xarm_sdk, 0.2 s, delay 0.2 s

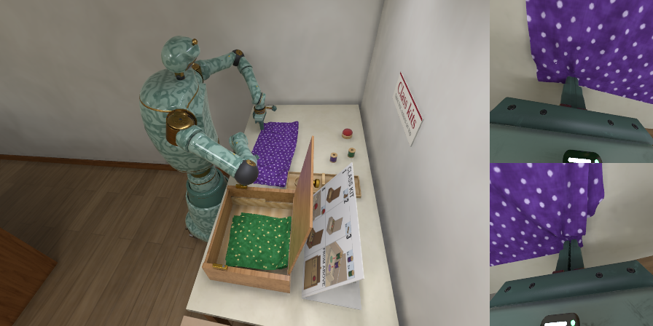R 274 -140 13, 0 0 -100, -35 -94 0, 2. L 401 215 13, 1 0 -100, -31 -95 0, 0. Base. Camera 362 -1029 959, -6 71 -70, 99 -5 -14
right.set_servo_cartesian([274.0, -139.7, 13.3, -180.0, -0.2, -20.8])
right.set_gripper_position(13)
left.set_servo_cartesian([400.7, 214.8, 13.2, -179.7, -0.4, -18.3])
left.set_gripper_position(0)
base.move(0.0, 0.0, 0.0)

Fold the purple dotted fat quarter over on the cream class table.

right.set_servo_cartesian([275.7, -138.8, 18.9, -179.9, -0.1, -20.8])
right.set_gripper_position(41)
left.set_servo_cartesian([402.2, 220.7, 20.8, -180.3, 0.1, -18.3])
left.set_gripper_position(255)
